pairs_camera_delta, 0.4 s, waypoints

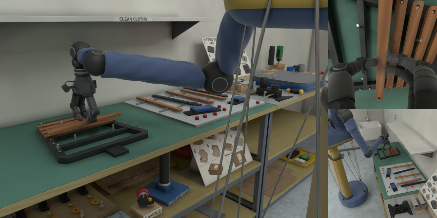R -297 45 1171, 0 96 30, -68 -22 70, 18, tips 0 -23 159, 15 18 160, -15 18 160. Base. Camera 1199, 0 -96 -28

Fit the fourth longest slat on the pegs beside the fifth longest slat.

position x=-1 y=+2 z=-1 rotation rx=-0.1 ry=+0.0 rz=+0.0 grip=-15 thumb thumb_x=+0 thumb_y=+5 thumb_z=-2 index index_x=+0 index_y=-4 index_z=-2 middle middle_x=+0 middle_y=-4 middle_z=-2 | base forward=+0 left=+0 turn_left=+0.0
